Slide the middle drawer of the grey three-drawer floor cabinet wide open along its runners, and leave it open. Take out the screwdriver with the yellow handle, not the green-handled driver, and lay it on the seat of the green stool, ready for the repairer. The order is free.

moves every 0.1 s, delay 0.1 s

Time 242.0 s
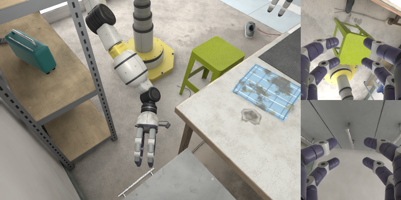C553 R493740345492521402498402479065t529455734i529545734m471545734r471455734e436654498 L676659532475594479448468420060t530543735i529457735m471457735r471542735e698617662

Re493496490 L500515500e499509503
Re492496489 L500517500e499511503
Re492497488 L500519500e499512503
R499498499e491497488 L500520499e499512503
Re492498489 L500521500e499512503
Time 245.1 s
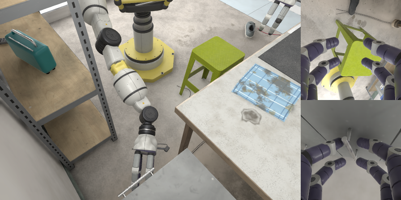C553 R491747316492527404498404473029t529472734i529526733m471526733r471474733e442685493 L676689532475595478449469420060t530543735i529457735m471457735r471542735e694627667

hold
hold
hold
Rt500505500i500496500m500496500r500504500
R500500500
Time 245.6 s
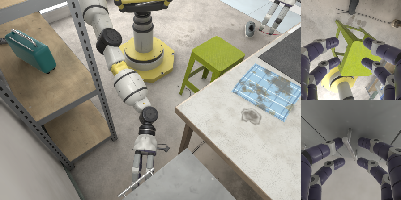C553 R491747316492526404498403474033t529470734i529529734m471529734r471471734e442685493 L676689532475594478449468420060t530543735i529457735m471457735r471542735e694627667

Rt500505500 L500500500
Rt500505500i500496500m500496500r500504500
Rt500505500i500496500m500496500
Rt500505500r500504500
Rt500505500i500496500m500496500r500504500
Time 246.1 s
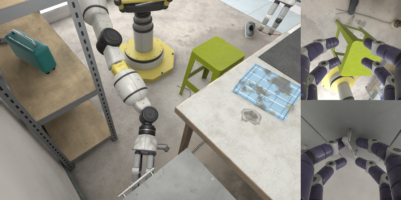C553 R491747316492526404498403474019t529479734i529523734m471523734r471477734e442685493 L676689532475594478449468420060t530543735i529457735m471457735r471542735e694627667

Rt500505500i500496500m500496500r500504500
Rt500505500r500504500
Rt500505500i500496500m500496500r500504500
Rt500505500i500496500m500496500r500504500
Rt500499500r500504501
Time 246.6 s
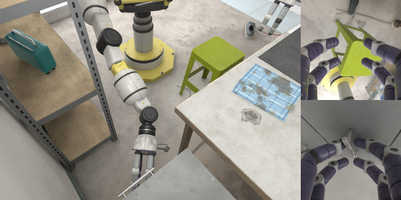C553 R491747316492526404498403474007t529486735i529518734m471518734r471482734e442685493 L676689532475594478449468420060t530543735i529457735m471457735r471542735e694627667

Ri500496500m500496500r500504500
Ri500496500m500496500r500505500
R499500502i500496501m500496501r500505500
R495500508500502500500i500496500m500496500r500504500
R490500515500504500500t500503499i500498499m500498499r500502499
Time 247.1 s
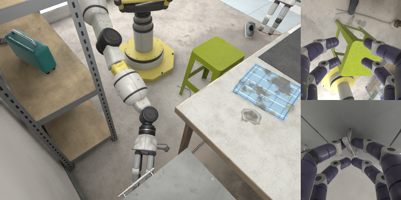C553 R491747316492526404498403474002t529485735i529512734m471513735r471488735e441685492 L676689532475594478449468420060t530543735i529457735m471457735r471542735e694627667

R484500523500506500500t500510496i500489494m500489494r500512494
R479500529500508500500t500520491i500473486m500477488r500523488
R477501533500509500500t500523489i500464481m500469484r500531483e470481489
R477501533501510500500i500471484e479484492
R477500533501511500500i500471485r500531484e484489495
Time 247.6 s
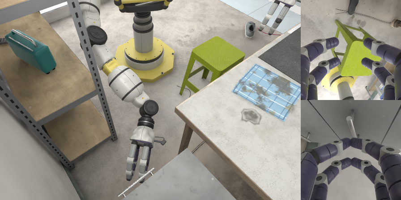C553 R482747330482525405495403476000t530490733i529509733m471510733r471491733e422675485 L676689532475594478449468420060t530543735i529457735m471457735r471542735e694627667

R477501532501511500500e487493496 L500500500
R478501533500511501500e490496498
R477501532500512501500e493498499
R478501533500512500500i500472485r500530484e494498499
R477501533500512501500t500514493i500478489m500477488r500524488e495499499
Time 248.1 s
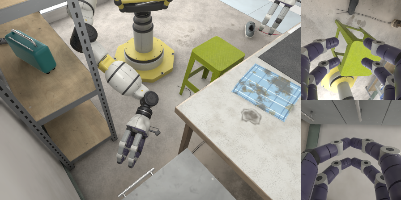C553 R469747348466525409491403477000t530490733i529509733m471510733r471491733e412670482 L676689532475594478449468420060t530543735i529457735m471457735r471542735e694627667

R477501534500512501500t500508495i500486493m500485492r500516492e498501499
R478501533500513501500t500502498i500495497m500494496r500507496e498502501
R478500532500513500500t500496501i500503501m500502500r500498500e499504501
R478501533500513501500t500497501r500498500e500505501
R478501534500513501500t500494502i500506503m500505502r500495502e501505500
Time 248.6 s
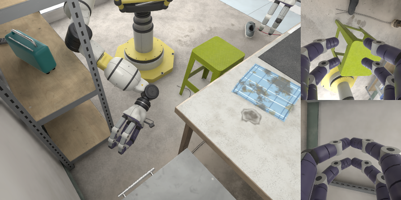C553 R457747366450525417486403479000t530488733i529510733m471512733r471490733e406668481 L676689532475594478449468420060t530543735i529457735m471457735r471542735e694627667

R478502533500513501500t500499501i500501501m500502501r500499501e499505501
R477501532500513501500i500499501m500501501e499506501
R477500533500513501500t500503500i500497500m500498500r500502500e498506501
R478501532500511501500t500503500i500497500r500502500e496506500
R479501530500510501500t500503500m500497500r500502500e495506500
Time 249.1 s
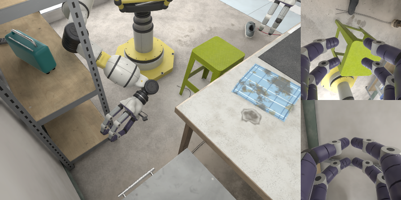C553 R444747385435525428483403482001t530485734i529512735m471514734r471488734e401669481 L676689532475594478449468420060t530543735i529457735m471457735r471542735e694627667

R480500526500508501500t500503500m500502500r500498500e494505500
R485500521500506501500t500502499i500496498m500497499r500503498
R488501515t500510495i500483492m500484493r500516493
R491502510500503501500t500516492i500475488m500476489r500524489
Rt500509496i500484493m500486494r500514494
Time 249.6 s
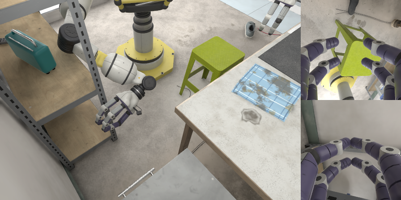C553 R435747398429525434481403484000t530488734i529510734m471511734r471490733e395670481 L676689532475594478449468420060t530543735i529457735m471457735r471542735e694627667

Rt500502499i500494498m500496498r500505498
Rt500499500i500499500m500500499r500501500
Ri500499499r500500499
Rm500499499r500500499
R501500500
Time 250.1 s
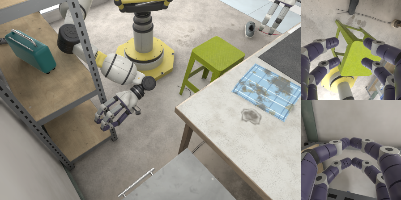C553 R434747399427524436482403484000t530487734i529510734m471513733r471490733e395671481 L676689532475594478449468420060t530543735i529457735m471457735r471542735e694627667

R506497493500499500500t500498499i500502499m500502500r500497500
R514494483501497500500t500490500i500511501m500510501r500489501
R522491473501494500500t500484500i500519501m500516501r500482501e515490499
R527489467501493499500t500486501i500518501m500515501r500484501e518488499
R531489463501491499500r500490501e517489499
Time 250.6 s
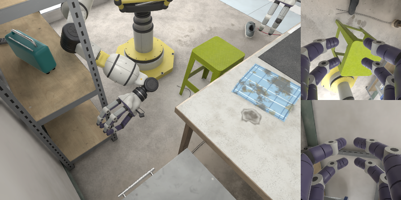C553 R441745391431524432483403483023t530474734i529523734m471524734r471477734e399670481 L676689532475594478449468420060t530543735i529457735m471457735r471542735e694627667

R532491462501489498500i500504500m500503500e513491499
R532493461501487498500t500500501e509492499
R531493461501486498500t500501500e507492499
R532495461501486498500i500499500e506494500
R531496462501486498500m500499500r500501500e506495500
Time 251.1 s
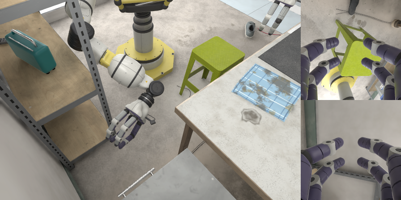C553 R458741369443527422485404477034t530470735i529530735m471530734r471470735e410666481 L676689532475594478449468420060t530543735i529457735m471457735r471542735e694627667

R532497463501486498500e505496501
R533497463501486499500e506498502
R535499464501485499500e509500501
R534501464501485498500e510502501
R534504463501485498500e511505503
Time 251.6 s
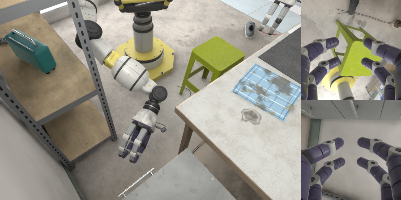C553 R477740349461530413489405472033t530471734i529529734m471529734r471471734e420667483 L676689532475595478449468420060t530543735i529457735m471457735r471542735e694627667

R532506464501485498500e512508504
R529509462501484498500e511511504
R524511460501484499500e512514506
R513512464500485499500e505514504
R503509468499487499500
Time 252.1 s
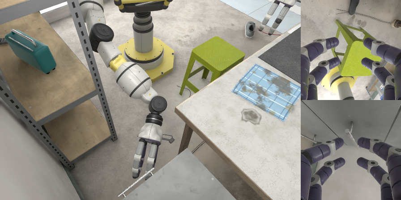C553 R492745328481533408495406467033t530471734i529529734m471529734r471471734e433674487 L676689532476595478449469420060t530543735i529457735m471457735r471542735e694627667

R497507474499489499500
R497506481499492499500
R499504490499495499500
R500501496
hold
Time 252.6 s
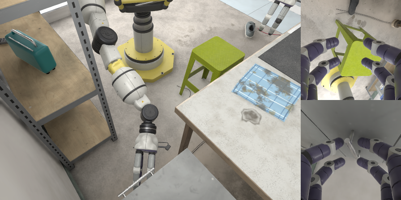C553 R492748318493533406498405468033t530471734i529529734m471529734r471471734e436681490 L676689532475594478449468420060t530543735i529457735m471457735r471542735e694627667

hold
hold
hold
hold
R499500499
hold
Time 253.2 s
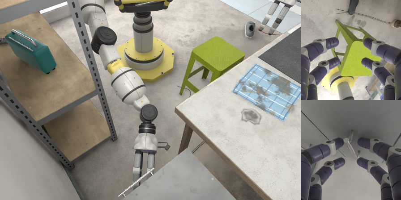C553 R492748317494532406498405468033t530471734i529529734m471529734r471471734e436681489 L676689532475594478449468420060t530543735i529457735m471457735r471542735e694627667

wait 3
R500501500t500505500i500495500m500496500r500505500
R500502499
R500503499t500505500i500495500m500496500r500505500
R501503499t500505500i500495500m500496500r500505500
R501502499t500505500i500495500m500496500r500505500
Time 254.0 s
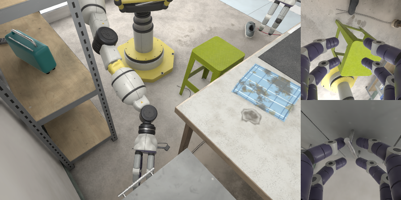C553 R492748317494532406498405468023t530476734i529525735m471525734r471476734e437682490 L676689532475594478449468420060t530543735i529457735m471457735r471542735e694627667

R501503500t500505500i500495500m500496500r500505500
R500503499t500505500i500495500m500496500r500505500
R500503499t500505500i500495500m500501500r500505500
R501503499t500505500i500495500r500505500
R501504499501499500500t500505500i500495500r500505500 L500500500
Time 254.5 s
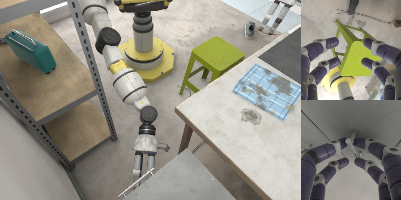C553 R492749316494532406498405468008t530484734i529517735m471522735r471483735e441684492 L676689532475594478449468420060t530543735i529457735m471457735r471542735e694627667

R501503499t500505500i500495500r500505500
Rt500504500i500495500m500500501r500505500
Rt500502499i500496498m500495498r500504498
Rt500503498i500494497m500492497r500505497
R500501502500501500500t500501499i500497498m500494498r500501499
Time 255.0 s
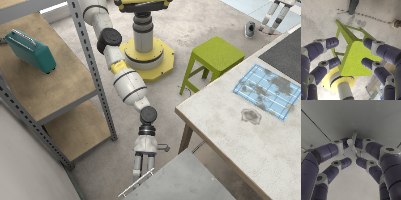C553 R492750316494533406498405468000t530489735i529512735m471526735r471490734e442685493 L676689532475594478449468420060t530543735i529457735m471457735r471542735e694627667

R499502504t500501499r500499500
R498502505500502500500
R496501505
R495501507500503500500t500504499i500492497m500493498r500504499
R493500508500503499500t500505498i500489495m500494498r500505498
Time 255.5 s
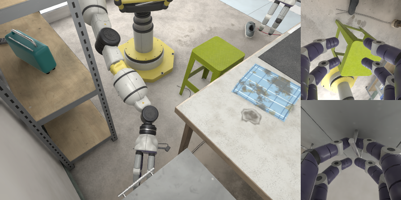C553 R492750318492532406498405468000t530490734i529514735m471521734r471491733e439684491 L676689532475594478449468420060t530543735i529457735m471457735r471542735e694627667

R493500510500503499500i500488495m500494498r500506498
R492501511500504500500t500504498i500487494m500495498r500505498 L500500500
R491501512500504500500t500500501i500494498m500501501r500498501
R492501512500504500500r500498501e489491494
R491500511500505500500i500494498
